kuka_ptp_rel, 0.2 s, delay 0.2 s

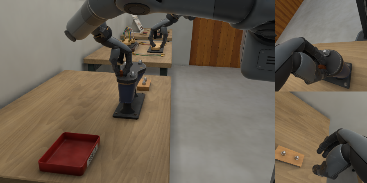R joints -8 142 -16 128 84 -12 56, 512 -387 217, 0 0 -100, 100 0 0, 29, tips 17 24 124, 26 69 125, 6 69 125, -13 40 67. L joints 90 50 -99 76 -36 72 81, 523 47 176, 0 1 -100, 57 82 1, 10, tips 16 -34 123, 25 -60 125, 6 -61 125, -14 -43 56. Torso joints 649. Base. Camera 164 837 416, 33 -88 -34, -93 -35 2

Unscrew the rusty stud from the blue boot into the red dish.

R: PTP_REL {A1 -0.26, A2 -0.06, A3 0.30, A4 -0.14, A5 0.07, A6 -0.10, A7 -0.03}
R: GRIP(29.2)
L: PTP_REL {A1 1.95, A2 2.59, A3 -2.29, A4 4.38, A5 -2.09, A6 -7.44, A7 10.02}
L: GRIP(0.0)
L: SET_thumb({thumb_x -1.9, thumb_y 11.7, thumb_z 5.1})
L: SET_index({index_x 0.9, index_y -6.5, index_z 2.3})
L: SET_middle({middle_x 0.0, middle_y -8.3, middle_z 3.4})
